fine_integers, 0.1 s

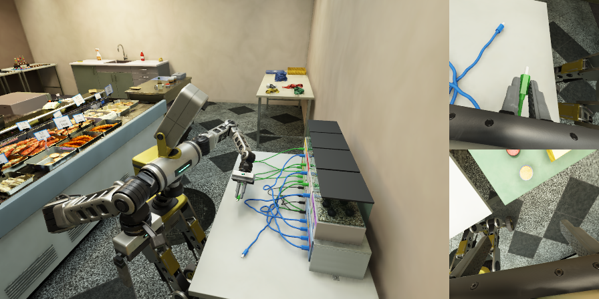R 350 -460 361, 0 0 -100, 0 -100 0, 110. L 294 181 127, 12 -73 -68, -99 -16 0, 14. Base. Camera 760 -751 911, -45 77 -45, 87 50 -2
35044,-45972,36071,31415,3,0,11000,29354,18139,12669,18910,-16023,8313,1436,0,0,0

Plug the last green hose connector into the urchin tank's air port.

35059,-45990,36044,31416,3,1,11000,31743,18704,17714,18473,-15647,8801,32,3,0,1
